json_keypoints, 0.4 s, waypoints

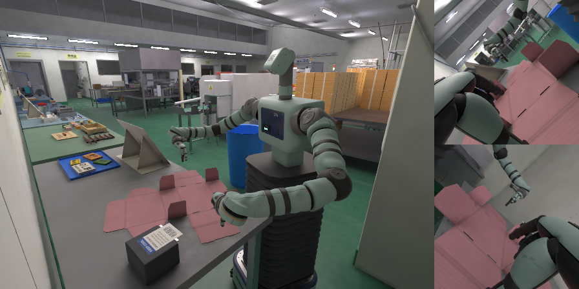R 480 -247 92, 0 42 -91, -1 91 42, 61, tips 13 -11 103, 13 89 103, 5 37 63. L 475 262 92, 1 -42 -91, -1 91 -42, 60, tips 12 10 103, 13 -89 104, 5 -36 63. Base. Camera 701 859 545, -34 -89 -31, -93 36 -1
{"right": {"points": [480.0, -297.9, 200.4, 480.4, -284.3, 74.5, 479.8, -210.7, 108.6], "thumb": [12.8, -10.8, 102.9], "index": [13.0, 89.3, 103.4], "middle": [4.8, 36.5, 62.5]}, "left": {"points": [474.5, 312.8, 201.0, 474.9, 298.5, 75.3, 475.7, 225.6, 109.3], "thumb": [12.5, 10.2, 103.3], "index": [12.8, -89.2, 103.7], "middle": [5.0, -36.5, 62.6]}, "base": [0.0, 0.0, 0.000]}

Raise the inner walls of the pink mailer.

{"right": {"points": [480.1, -298.4, 189.0, 480.0, -280.9, 66.7, 479.6, -226.7, 88.4], "thumb": [12.8, 4.7, 95.6], "index": [13.0, 70.8, 92.1], "middle": [5.2, 36.7, 62.9]}, "left": {"points": [474.6, 310.9, 189.8, 474.5, 297.1, 66.1, 475.3, 235.9, 90.4], "thumb": [12.5, -0.4, 101.0], "index": [12.8, -78.0, 101.0], "middle": [4.9, -36.7, 63.0]}, "base": [0.1, 0.3, -0.001]}
